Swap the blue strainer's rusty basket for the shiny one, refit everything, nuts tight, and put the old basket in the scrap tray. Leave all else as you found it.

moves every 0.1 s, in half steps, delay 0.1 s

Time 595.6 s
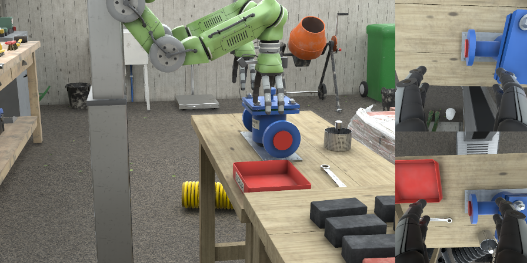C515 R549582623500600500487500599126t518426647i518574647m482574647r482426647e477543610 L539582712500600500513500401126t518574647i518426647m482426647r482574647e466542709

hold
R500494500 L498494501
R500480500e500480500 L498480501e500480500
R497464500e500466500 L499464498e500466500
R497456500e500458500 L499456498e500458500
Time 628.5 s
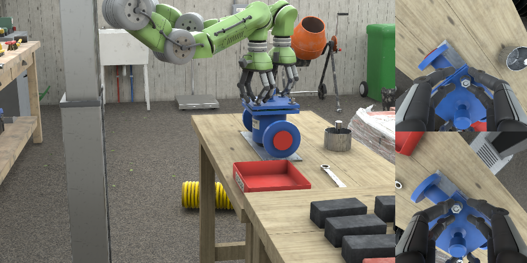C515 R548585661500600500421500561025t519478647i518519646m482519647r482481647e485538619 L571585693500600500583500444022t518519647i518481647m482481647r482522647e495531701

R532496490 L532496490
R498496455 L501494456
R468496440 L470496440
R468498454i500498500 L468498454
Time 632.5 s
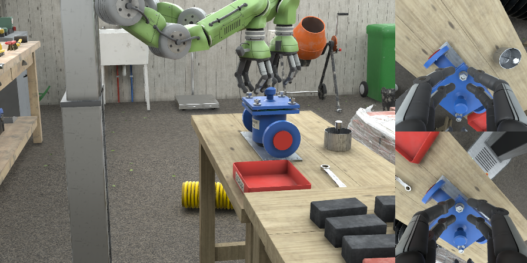C515 R542575652500600500421500561022t518481647i518519647m482519647r482481647e478535614 L571575690500600500583500444022t518519647i518481647m482481647r482519647e496527700

L503500500
hold
hold
hold
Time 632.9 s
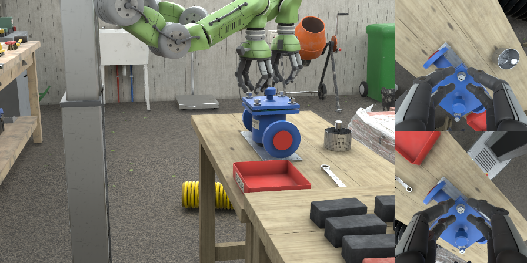C515 R542575652500600500421500561022t518481647i518519647m482519647r482481647e479535614 L572575691500600500583500444022t518519647i518481647m482481647r482519647e496527700

R497498500 L496498501
R500500500 L497500500
hold
R500500500
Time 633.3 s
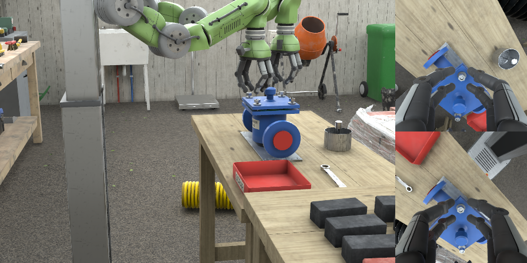C515 R542575652500600500421500561022t518481647i518519647m482519647r482481647e479535614 L571575690500600500583500444022t518519647i518481647m482481647r482519647e496527700

hold
hold
R497498500 Lt500503501i500497501m500497501r500503501
Lt500516504i500484504m500484504r500516504
Lt500535504i500465504m500464504r500536504
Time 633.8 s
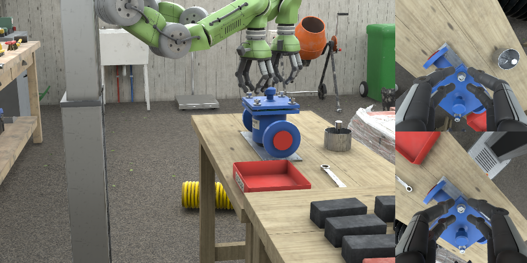C515 R543575652500600500421500561022t518481647i518519647m482519647r482481647e479535614 L572575691500600500583500444025t518520647i518480647m482480647r482520647e496527700

Lt500544501i500453500m500455500r500547500
Lt500537497i500460496m500460496r500540496
Lt500522495
Lt500512496
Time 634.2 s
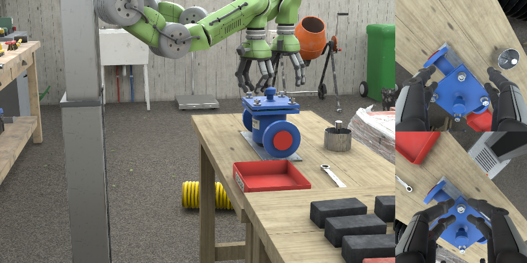C515 R543575652500600500421500561022t518481647i518519647m482519647r482481647e479535614 L572575691500600500583500444119t518567649i518432649m482433649r482568649e496527700

hold
hold
Rt500497501i500503501m500503501r500497501 Lt500499500
Rt500484504i500516504m500516504r500484504
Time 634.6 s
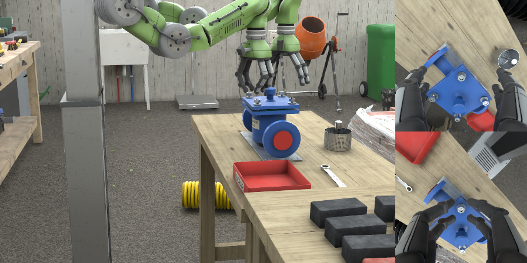C515 R543575652500600500421500561022t518481647i518519647m482519647r482481647e479535614 L572575691500600500583500444126t518576646i518427647m482427647r482573647e496527700

Rt500466504i500535504m500536504r500464504
Rt500456501i500545500m500546500r500453500
Rt500463497i500540496m500540496r500460496
Rt500478496
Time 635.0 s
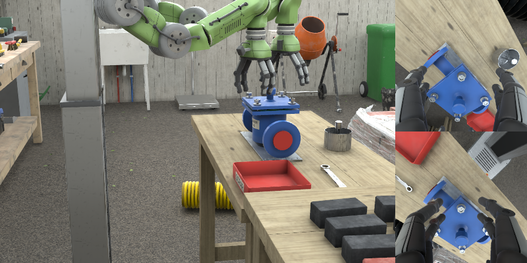C515 R543575652500600500421500561099t518442651i518557651m482557651r482442651e479535614 L572575691500600500583500444126t518574646i518427647m482427647r482573647e496527700

Rt500488497
Rt500494498
hold
Rt500511500i500495500m500495500r500505500 L498500501500502500500t500494500i500505500m500505500r500495500
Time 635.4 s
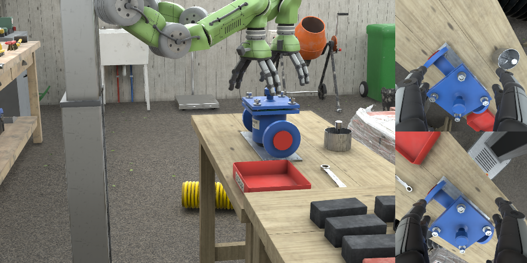C515 R543575652500600500421500561126t518425647i518573647m482573647r482427647e479535614 L572575691500600500583500444126t518574646i518427647m482427647r482573647e496527700

R497500500500502500500t500513500i500489500m500489500r500510500 Lt500488500i500511500m500511500r500489500
R497500500500504500500t500512499i500489499m500489499r500511499 L499500498500504500500t500488500i500511500m500511500r500489500
R497500500500504500500t500508499i500490499m500490499r500510499 L499500498t500491500i500510499m500510499r500490499
R498502501500506500500t500506499i500489499m500490499r500510499 L499500498500506500500t500494500i500510499m500510499r500490499
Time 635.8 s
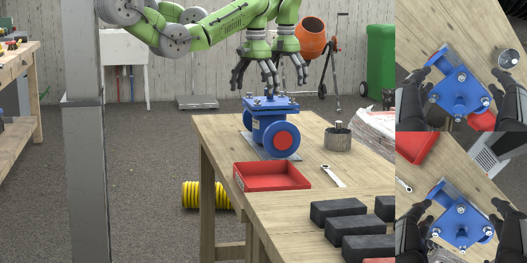C515 R543576652500600500422500562108t518438647i518562647m482562647r482438647e479535614 L572576690500600500582500442108t518562647i518438647m482438647r482562647e497527700

R497502502500506500500t500505500i500488500m500489500r500512500 L500500500500506500500t500495500i500511500m500511500r500490500
R497502502500506500500t500505500i500487500m500488500r500512500 L500502500499506498500t500495500i500512500m500512500r500489500
R497502500500508500500t500506500i500487496m500488497r500513497 L498502501499506498500t500494500i500512498m500512498r500488499
R497500500500508500500t500508500i500488492m500488493r500512493 L497502500500508500500t500493500i500512494m500512494r500489495
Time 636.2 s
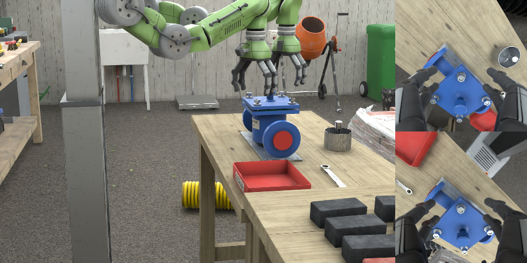C515 R542576652500600500425500566087t518445646i518548646m482549647r482451646e479535614 L572576690500600500579500439088t518555647i518451647m482451647r482550647e496527700

R496500501500508500500t500508500i500487486m500487487r500513487 L499500498500508500500t500492500i500512488m500512488r500488489
R496502501502508499500t500509498i500488488m500487487r500512487 L499500498500506500500t500491498i500512486m500512486r500487485
R497502500502506499500t500509494i500489492m500489491r500511491 L499502498502506499500t500491495i500511490m500511490r500489489
R497502500500506500500t500509491i500490497m500490496r500510496 L500502500502506499500t500491491i500510495m500510495r500490494
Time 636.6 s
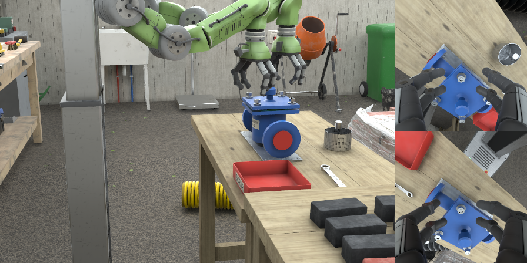C515 R542577652500600500429500570059t518456645i518531632m482532633r482468633e478536614 L572577690500600500576500435061t518544646i518468634m482467634r482533634e497527700

R498502501499506498500t500510488i500494499m500491499r500509499 L498500501500506500500t500491488i500510498m500510498r500490498
R498502501499504498500t500511490i500495500m500494500r500506500 L498500501t500489488i500506499m500506499r500494499
R498500501500504500500t500510494i500496500m500496500r500504500 L497500500500504500500t500490493i500504500m500505500r500495500
Rt500507497 Lt500492497i500502500m500502500
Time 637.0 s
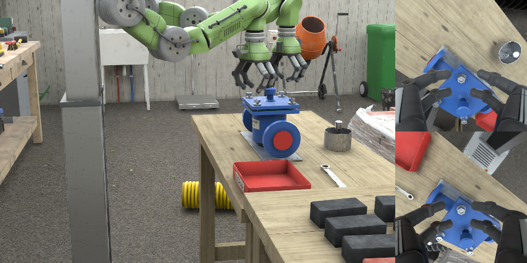C515 R542577652500600500431500572038t518470632i518523631m482522631r482478631e479537614 L572577690500600500574500432038t518531632i518477630m482477630r482523631e497527700

R497500500500502500500t500506499 L499500498500502500500t500492499r500498500
R497512500500502500500t500506500 L497512500t500497499i500501499m500501499r500499499
R497532500t500504500 L498532501t500496499i500505498m500505498r500495498
R497544500 L498546501t500498500i500501500m500501500r500499500
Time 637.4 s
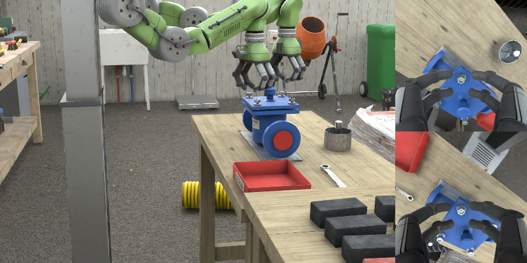C515 R542579652500600500433500574027t518478631i518521631m482521631r482479631e478539614 L572579690500600500573500431028t518523630i518479630m482479630r482521630e497529700

R497544500 L498546501t500498499i500503499m500503499r500496499
R498532501 L497532500t500499500i500498501m500498501r500502501
R498516501 L497514500
R497504500t500505500i500495500m500495500r500505500 L497504500t500495501i500504501m500504501r500496501
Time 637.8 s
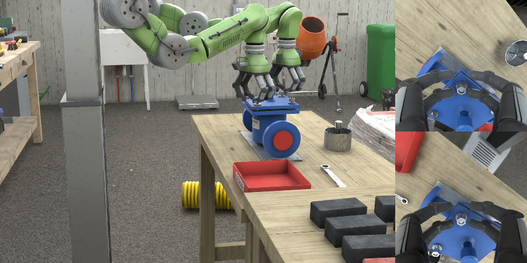C515 R542588652500600500433500574026t518479631i518521631m482521631r482479631e478542614 L573588690500600500573500431024t518521630i518481630m482481630r482519630e496532700

R497500500t500510500 L497502500i500504501m500504501
Ri500495500m500495500r500505500 Lt500495500i500505500m500505500
Rt500502500i500495500m500494500r500505500 Lt500496500i500505500m500505500
Rt500501500i500495500m500495500r500505500 Li500505500m500505500r500500499
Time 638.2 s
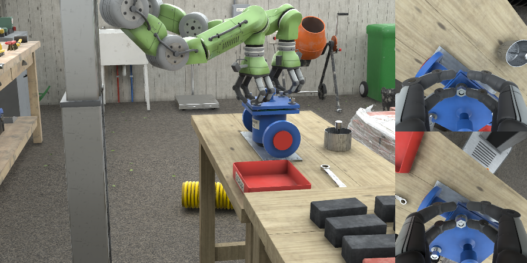C515 R542588652500600500433500574013t518488631i518516631m482516631r482484631e477543614 L572588690500600500573500431015t518516630i518484631m482484631r482516631e496532700

Rt500501500m500498500r500501500 Lt500497500m500501500
Rt500498499i500499499m500498498r500502498 Lt500497500m500499500
Rt500500498i500496497m500494496r500506496 Lt500500499i500502498m500504498r500495498
Rt500502497i500493495m500490494r500510494 Lt500499498i500505497m500508496r500491497
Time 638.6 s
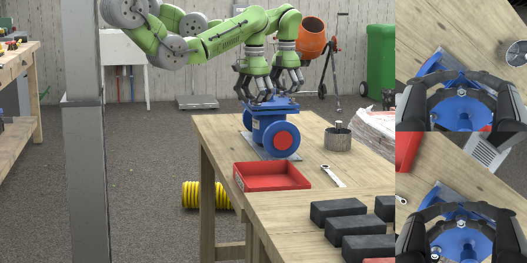C515 R542588652500600500433500574010t518487630i518512630m482515631r482485631e477543614 L572588690500600500573500431007t518512630i518489631m482485631r482517630e496532700

Rt500505497i500492495m500489494r500512494 Lt500497497i500509495m500512494r500488495
Ri500494497r500511495 Lr500489495
Ri500497499
Ri500499500 L497496500i500501499
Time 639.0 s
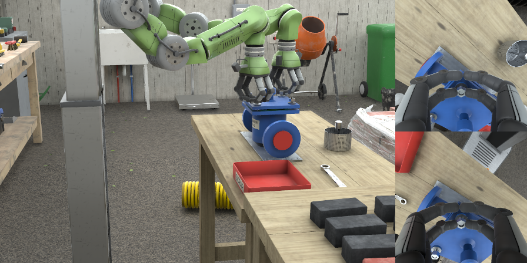C515 R542588652500600500433500574000t518491627i518505626m482514630r482486630e477543614 L572588690500600500573500431000t518510628i518496626m482487630r482515630e496532700

R497486500 L497480500
R499472498500498500500 L494464499t500503501i500495502m500505497r500496498
R501464484500488500500 L477452494500492500500t500504502i500494503m500503499r500497499
R503466466500476500500 L452450487500480500500t500501501i500498501m500507497r500494497
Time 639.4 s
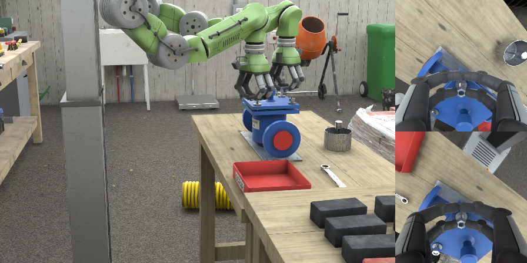C515 R542584652500600500431500573000t518491627i518505626m482514630r482486630e478540613 L572583690500600500573500432001t518511628i518494627m482487631r482515630e495530700

R508476441500458500500 L424466478500466500500t500497499i500504498m500511495r500489495
R511490422499442498500 L402486471500456500500t500496498i500506497m500511494
R514498412499436498500 L393498470500450500500
R517504413500434500500e489478488 L393502470500450503500i500502499e452516502
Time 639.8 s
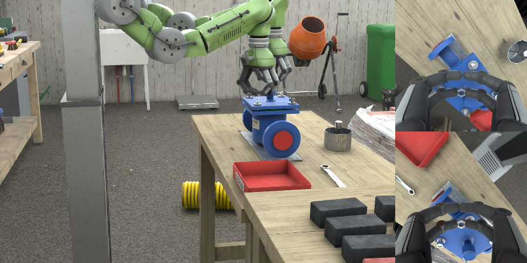C515 R545580638500600500411500546000t518491627i518505626m482514630r482486630e475536610 L555577685501600500588499453000t518510628i518496626m482487631r482515630e479534700

R517516415498436501500e497486495 L393506470500450503500e416518510
R517528420497440500500e494494492 L393512470500450500500t500503501i500496502m500504497r500495498
R513548435499450498500e493504493 L396526473498452501500t500504502i500494503m500503499r500497499
R507564451499460498500e494516495 L404542474500456503500t500503501i500496502m500504498r500495498e456520511
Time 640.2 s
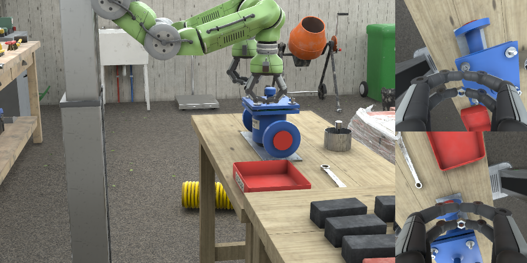C515 R548585621499600501400499503000t518491627i518505626m482514630r482486630e474534608 L533579679502600500599498487000t518511628i518495627m482487630r482515630e460539703

R504578468499476498500 L420568480500464503500t500499500i500502499m500509496r500492496
R503584483499488498500 L441586485498474501500t500496498i500506497m500511494r500489495
R499588496 L464600491498484501500
R500590500 L482606495500492500500i500503498
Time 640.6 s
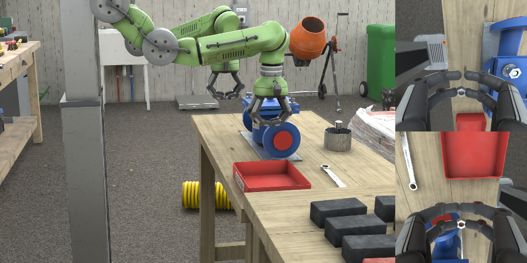C515 R549602615499600500401499487000t518491627i518505626m482514630r482486630e473541608 L519594675500600500599500511000t518510628i518495627m482487630r482515630e450547707

R501590502 L492608499i500501499r500490495
R498586501 L497606500t500501500i500499500m500508496r500492496
R497574502 L500598500t500504502i500494503m500503499r500497499
R498558501 L498586501t500503502i500496502m500505498r500496498
